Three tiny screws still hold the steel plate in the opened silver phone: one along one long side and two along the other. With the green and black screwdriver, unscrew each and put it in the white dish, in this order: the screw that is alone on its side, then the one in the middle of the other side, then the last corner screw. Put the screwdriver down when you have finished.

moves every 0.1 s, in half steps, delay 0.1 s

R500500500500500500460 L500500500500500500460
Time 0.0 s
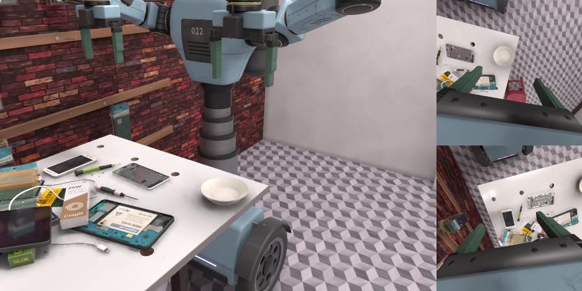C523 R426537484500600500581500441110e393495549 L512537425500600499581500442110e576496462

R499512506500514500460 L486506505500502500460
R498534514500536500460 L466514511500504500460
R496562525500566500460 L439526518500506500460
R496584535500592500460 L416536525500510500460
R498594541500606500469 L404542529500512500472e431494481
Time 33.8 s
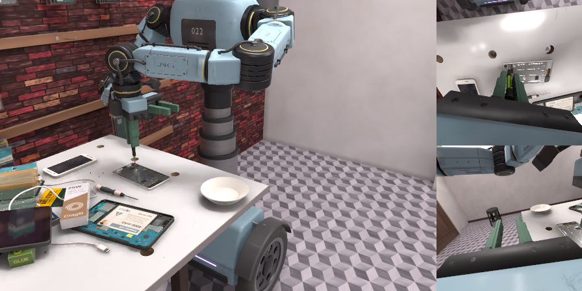C523 R469575493584500446446500416028e398584593 L445587462500600500550500414014e520536456

L500500500501610502500e500486497
L500500500501608502500
L500500500500610500500
L500500500500610500500
L500498500498610501500
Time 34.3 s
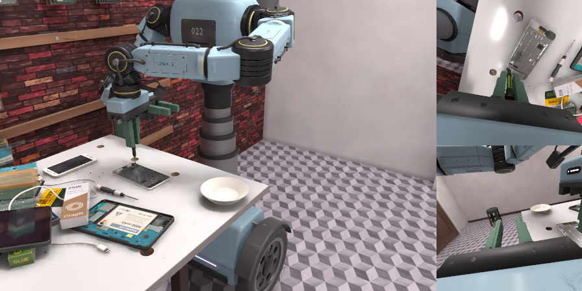C523 R469575493584500446446500416028e398584593 L445587462501600500452501412014e520534456

L500500500500610503500
L500500500501608502500e503488498
L500500500500610500500
L500498500498610501500
L500500500500610500500
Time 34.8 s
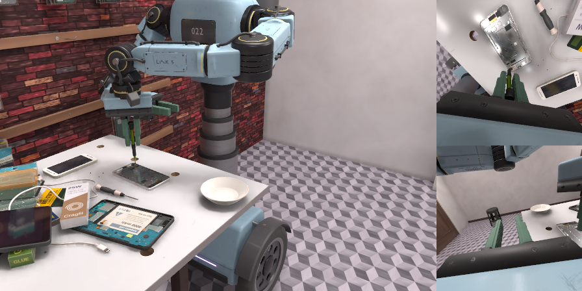C523 R469575493584500446446500416028e398584593 L445587462500600500400500494014e520532456

L500500500500610500500
L500502500501610502500e502494499
L500504500501608502500
L500502500501608502500
L500502500500602500500
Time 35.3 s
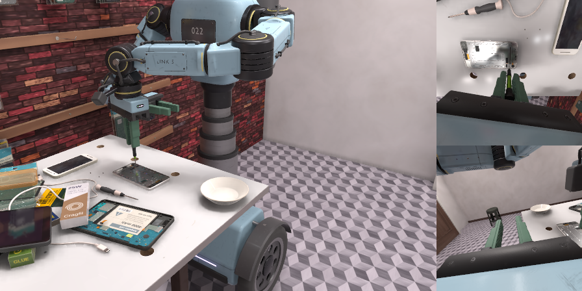C523 R469575493584500446446500416028e398584593 L445587462500600500442500581014e520531456

L500500500498566501500
hold
L500500500500504500500
hold
hold
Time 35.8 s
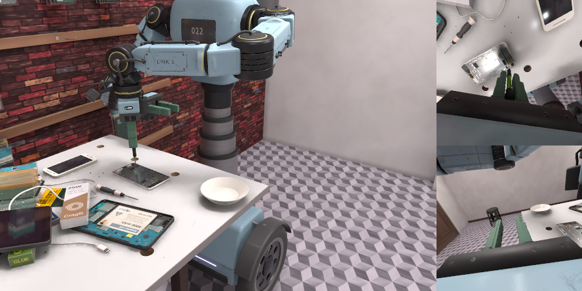C523 R469575493584500446446501416028e398584593 L445587462500600499478501598014e520531456

hold
L500502500
L500504500500494500500
L500506500500460500500
L500506500500426500500
L500506500500408500500
L502504499502404499500
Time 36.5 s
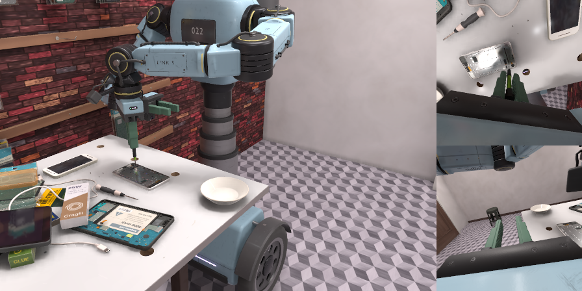C523 R469575494584500446446500416028e398584593 L445588462500600499452501588014e520532456

L502504499502404499500
L502504499500404500500
L502504499499404498500
L502504499500404497500
L501504502500402497500
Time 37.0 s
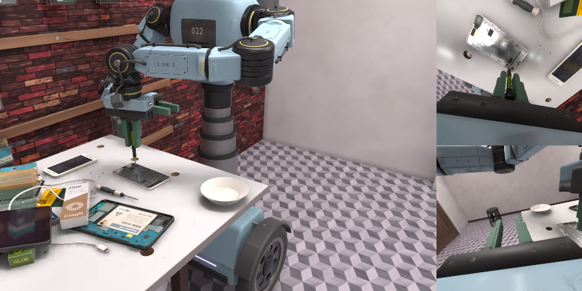C523 R469575494584500446446500416028e398584593 L445588461500600500402500519014e520534456

L501504502500404500500
L501504502500404500500
L503504500502404499500
L501504502502404499500
L501504502500404497500
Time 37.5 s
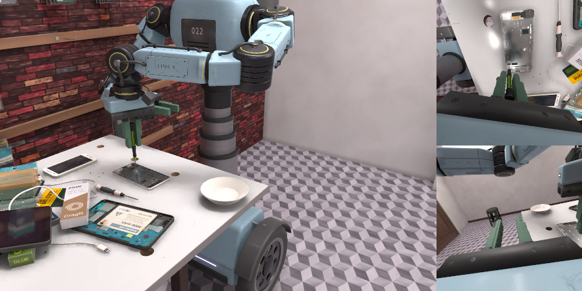C523 R469575493584500446446500416028e398584593 L445588462500600500423500436014e520537457

L501504502500404497500
L501504502502404499500
L501504502500404500500
L501504502502404499500
L500504500502404499500
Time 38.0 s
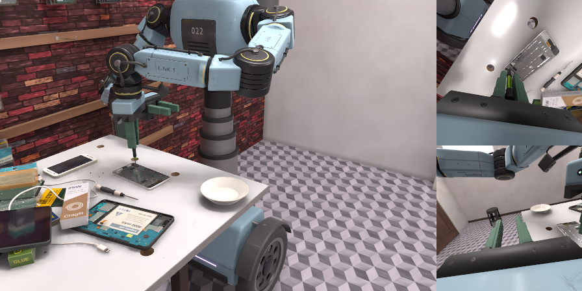C523 R469575493584500446446500416028e398584593 L445588462500600500501500400014e520541457

L500504500502404499500
L500504500499404498500
L501502502499404498500
L501504502500404500500
L500504500502404499500
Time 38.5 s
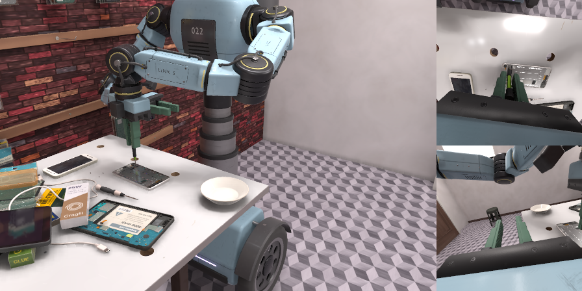C523 R469575493584500446446500416028e398584593 L445588462500600500578500437014e520545459

L500502500502404499500
L500504500500404500500
L498504501500404500500
L498504501500406500500
L499504498500404500500
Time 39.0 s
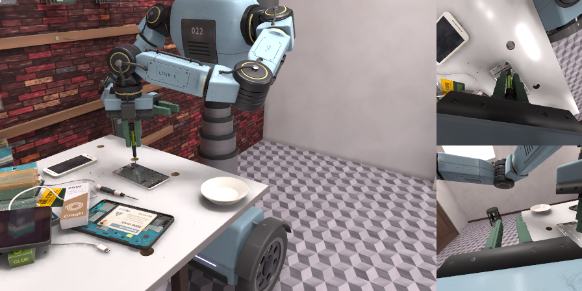C523 R469575493584500446446500416028e398584593 L445588462499600500598501520014e519550461

L499504498500404500500
L500504500502404499500
L500502500502408499500
L500502500500436500500
L500502500499474498500
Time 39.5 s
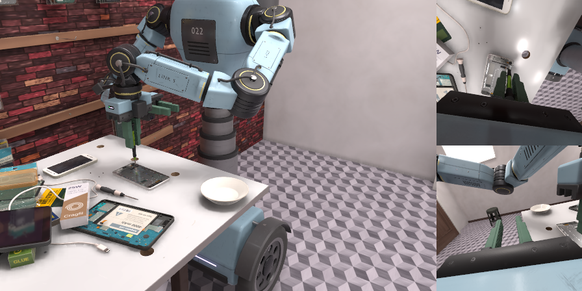C523 R469575493584500446446500416028e398584593 L445588462499600500547500588014e517555464

L500504500499494498500
hold
L500502500
L500498500
L500492500500504500500
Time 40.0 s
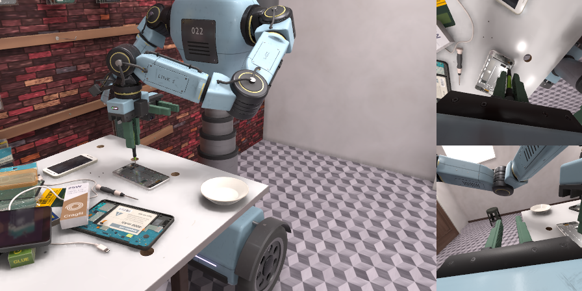C523 R469575493584500446446500416028e398584593 L445588462500600500536500593014e517556464

L498492501501540502500e507470482
L498494501501586502500e515444469
L502498499500610500500
L502500499500614500500e509468486
L500500500501616502500
